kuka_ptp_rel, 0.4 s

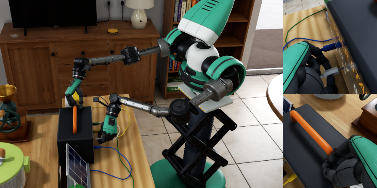R joints 80 16 -49 47 -109 71 -162, 686 -78 1020, -22 42 -88, 97 20 -14, 0, tips 14 41 124, 21 50 125, 4 50 125, -12 48 119, -27 53 110. L joints 73 10 -79 66 23 -95 139, 644 68 896, 45 -11 -89, -25 -97 -1, 3, tips 17 -34 107, 18 -57 108, 6 -45 63, -11 -43 56, -22 -42 51. Torso joints 276. Base. Camera 1062 1268 1980, -40 -74 -54, -89 45 4

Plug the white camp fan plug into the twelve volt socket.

R: PTP_REL {A1 0.00, A2 -0.01, A3 0.01, A4 -0.05, A5 0.01, A6 -0.01, A7 -0.04}
L: PTP_REL {A1 0.14, A2 -0.18, A3 0.09, A4 -0.36, A5 0.03, A6 0.08, A7 -0.20}
L: GRIP(0.0)
